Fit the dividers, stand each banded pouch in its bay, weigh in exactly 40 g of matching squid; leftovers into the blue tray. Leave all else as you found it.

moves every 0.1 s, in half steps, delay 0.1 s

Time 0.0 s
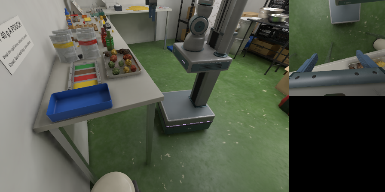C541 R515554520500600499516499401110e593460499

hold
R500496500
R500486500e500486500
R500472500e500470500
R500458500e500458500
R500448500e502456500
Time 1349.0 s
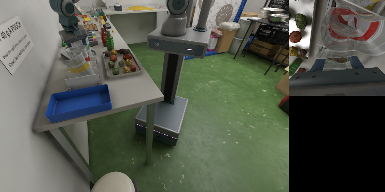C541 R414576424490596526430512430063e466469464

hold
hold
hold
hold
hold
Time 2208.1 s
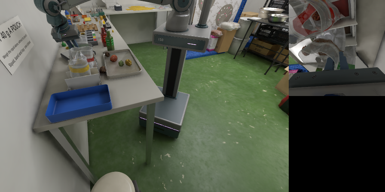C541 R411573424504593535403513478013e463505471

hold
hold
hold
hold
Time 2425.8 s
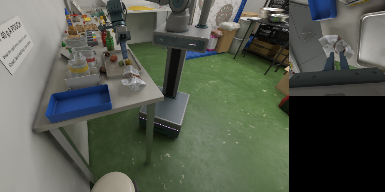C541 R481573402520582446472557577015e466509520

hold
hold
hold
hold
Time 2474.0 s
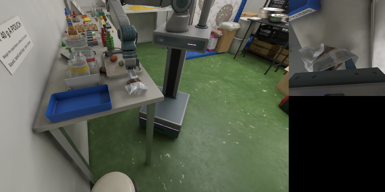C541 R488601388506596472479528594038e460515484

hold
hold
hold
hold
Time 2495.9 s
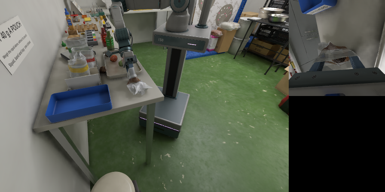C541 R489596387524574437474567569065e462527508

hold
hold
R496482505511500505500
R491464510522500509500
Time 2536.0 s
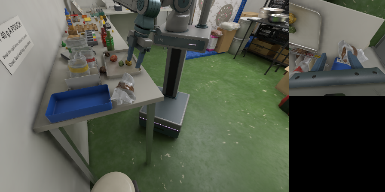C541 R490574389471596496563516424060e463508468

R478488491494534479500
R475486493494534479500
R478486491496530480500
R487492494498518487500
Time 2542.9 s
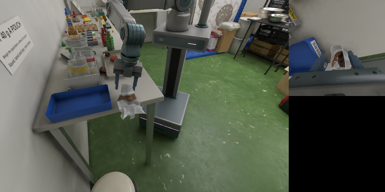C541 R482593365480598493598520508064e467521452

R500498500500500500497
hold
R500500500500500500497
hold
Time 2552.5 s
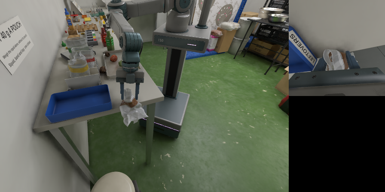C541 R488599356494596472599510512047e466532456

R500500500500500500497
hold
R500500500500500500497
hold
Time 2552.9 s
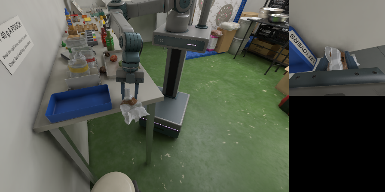C541 R488599356494596472599510512042e466532456

R500500500500500500497
hold
R500500500500500500497
hold
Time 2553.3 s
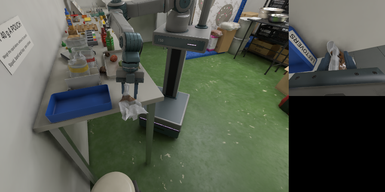C541 R488599356494596472599510512039e466532456

R500500500500500500497
hold
R500500500500500500497
hold
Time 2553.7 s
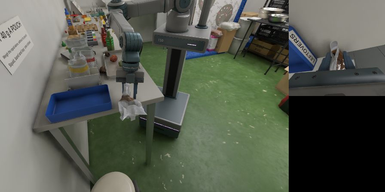C541 R488599356494596472599510512032e466532456

R500502500500500500497
hold
R500502500500500500497
hold
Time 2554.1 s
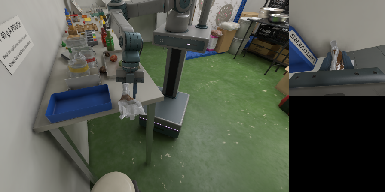C541 R488599356494596472599510512028e466532456

R500502500500500500497
hold
R500502500502500501497
hold
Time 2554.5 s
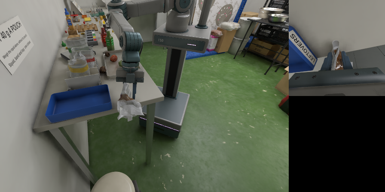C541 R488599356494596472599510512024e466532457

R500502500500500500497
hold
R500504500500500500497
hold
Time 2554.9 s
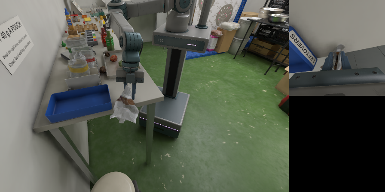C541 R488599356494596472599510512019e466532456

R500500500500500500497
hold
R500498500500500500497
hold
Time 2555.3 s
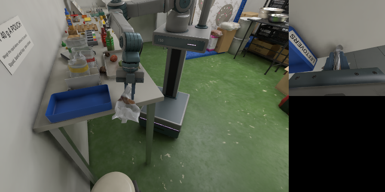C541 R488599356494596472599510512013e466532456

R500500500500500500497
hold
R500500500500500500497
hold
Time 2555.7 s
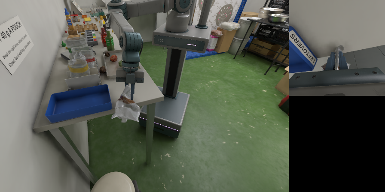C541 R488599356494596472599510512010e466532456

R500500500500500500497
R497494516
R495484538
R492480571e481492565
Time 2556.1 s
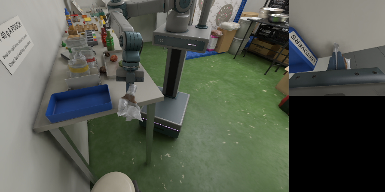C541 R487598358494596472599510512002e466531457

R489482595e478494589
R487486607500500500506e479490600
R487492607e483492606
R490496591e491492587
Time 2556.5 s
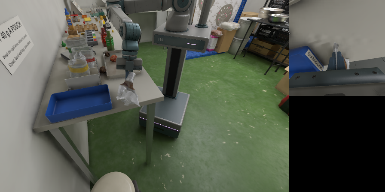C541 R485595377493596471599510512003e461529474

R492496569e496494570
R496498541
R499498516
hold
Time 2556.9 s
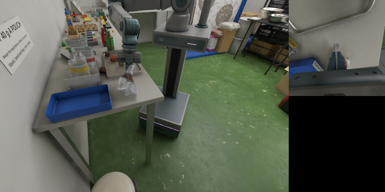C541 R484594389494596472599510512003e460528489

hold
hold
hold
hold
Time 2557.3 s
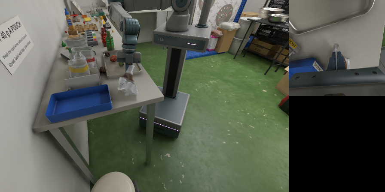C541 R484594389494596472599510512003e460528489

hold
hold
hold
hold
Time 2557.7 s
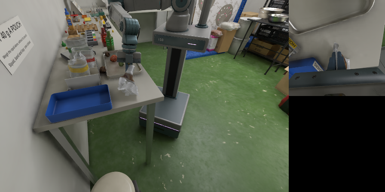C541 R484594389494596472599510512003e460528489

hold
hold
hold
hold
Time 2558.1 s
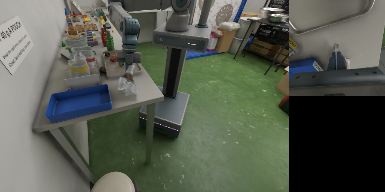C541 R484594389494596472599510512003e460528489

hold
hold
hold
hold
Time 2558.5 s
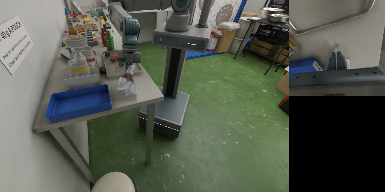C541 R484594389494596472599510512003e460528489

hold
hold
hold
hold
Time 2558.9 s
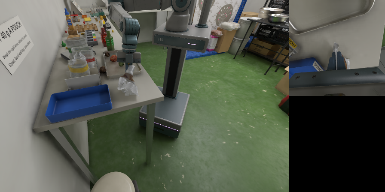C541 R484594389494596472599510512003e460528489

hold
hold
hold
hold
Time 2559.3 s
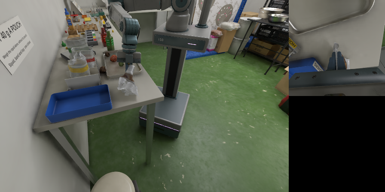C541 R484594389494596472599510512003e460528489

hold
hold
hold
hold
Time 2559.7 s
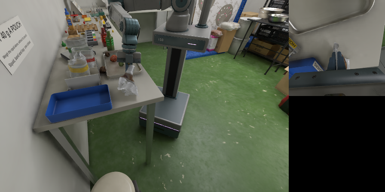C541 R484594389494596472599510512003e460528489

hold
hold
hold
hold
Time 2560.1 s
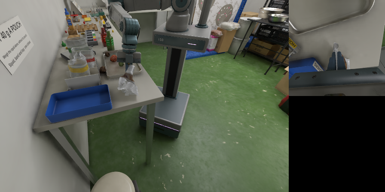C541 R484594389494596472599510512003e460528489

hold
hold
hold
hold
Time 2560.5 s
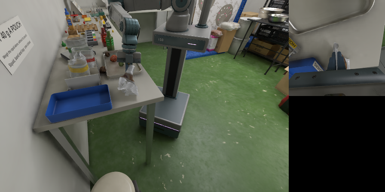C541 R484594389494596472599510512003e460528489

hold
hold
hold
hold
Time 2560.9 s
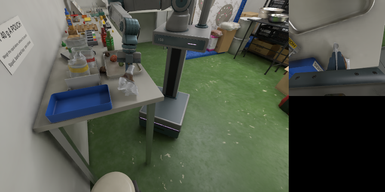C541 R484594389494596472599510512003e460528489

hold
hold
hold
hold
hold
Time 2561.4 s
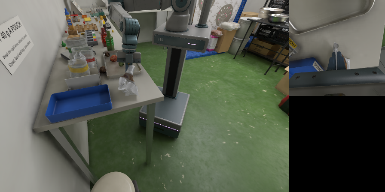C541 R484594389494596472599510512003e460528489

hold
hold
hold
hold
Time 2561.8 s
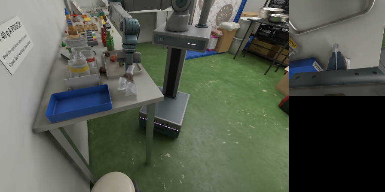C541 R484594389494596472599510512003e460528489

hold
hold
hold
R500496500501502498500
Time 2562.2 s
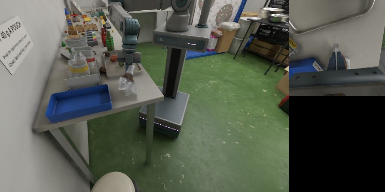C541 R484594389494596472599510512003e460528489

R502480499503514497500
R506460495504528495500
R508448494504534495500e498472479
R509448497504536493500e501474477
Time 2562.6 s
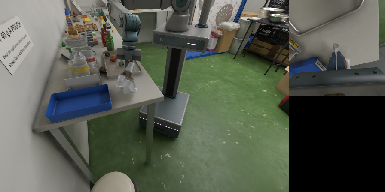C541 R484589389493596474600507499003e460525487

R507460496504538493500e500484479
R504472495502538492500e500488479
R501490496502538494500e500500485
R501492498499536496500
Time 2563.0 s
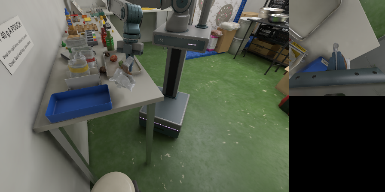C541 R485582388491597479596503473003e460521483

R502496499499536496500
R501496498499538496500
R499496498502538494500e500502487
R500496500500538494500
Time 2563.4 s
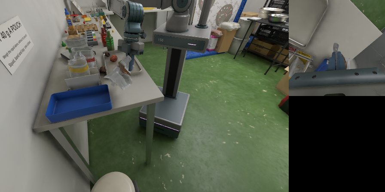C541 R486581387489598481588501452003e460521481

R502496499500536494500
R501494498499536496500
R501496496499538496500e500504485
R501496498499538496500
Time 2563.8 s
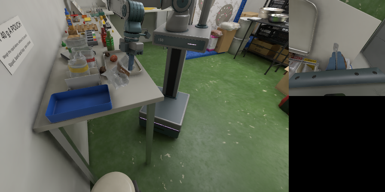C541 R486580387487598485570498428003e460521478

R502498499500538494500
R502496499500536494500
R502498499501536496500e500502487
R501498498501538496500
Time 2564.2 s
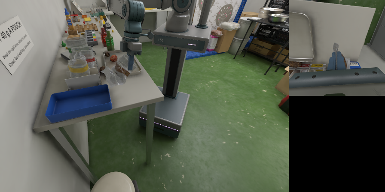C541 R486580387487598488548495413003e461521476

R501498496499538496500
R501498498499538496500e503504490
R502498499499536496500
R502500499499536496500
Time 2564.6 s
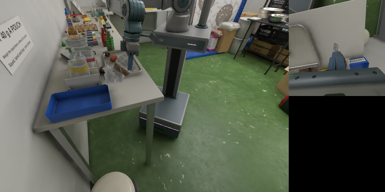C541 R486579386487599491523495403003e461521474

R501498498501536498500e502500488
R500498500500538500500
R501500498499538502500
R501500498498538501500e502502488
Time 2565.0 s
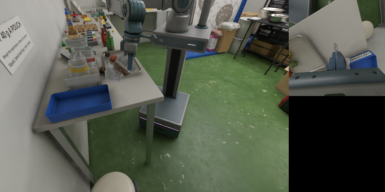C541 R486579386486599495497494400003e461522471

R501500498500538500500
R501500498500538500500
R501498498500538500500
R501500498498538499500
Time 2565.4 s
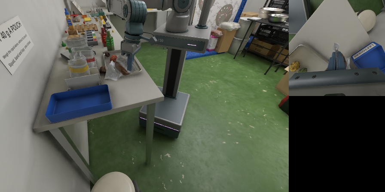C541 R486579386485599498470494405003e462522469

R500500500498538499500
R502502499500538500500
R502500499500536500500
R502500499500536500500
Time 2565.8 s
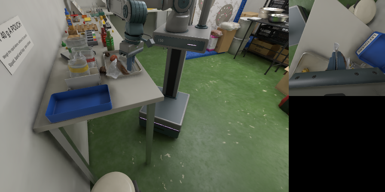C541 R487579385485599502446493416002e462521467

R500500500499538502500
R501502498499538502500
R502502499498538499500e502510488
R502500499498538499500
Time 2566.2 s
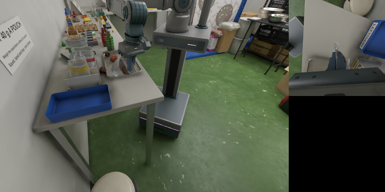C541 R487579385485599505426492433002e463520464

R501500498498538499500
R501502498500538500500
R502500499500536500500
R502500499500536500500
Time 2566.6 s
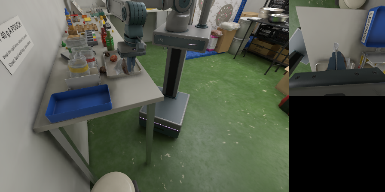C541 R487580385487599508411492456003e464521463

R502500499500538500500
R502502499500536500500
R501500498500522500500
hold
